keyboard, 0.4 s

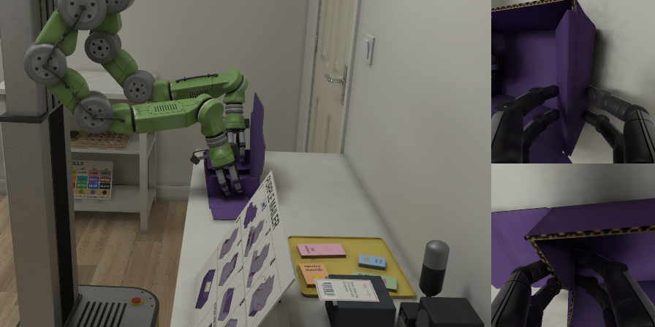R -2 664 1581, 33 94 2, -5 0 100, 0, tips 17 -9 145, 18 3 145, -18 5 144, -18 -7 144. L 0 645 1787, 7 92 -38, -12 38 92, 31, tips 18 22 145, 18 -26 145, -18 -26 146, -18 20 145. Base. Camera 689, 2 34 94, 100 -5 0

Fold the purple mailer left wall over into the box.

L> d10 f8 w5 x24 thumb 0 -7 -2 index 0 6 -2 middle 0 7 -2 ring 0 -8 -1
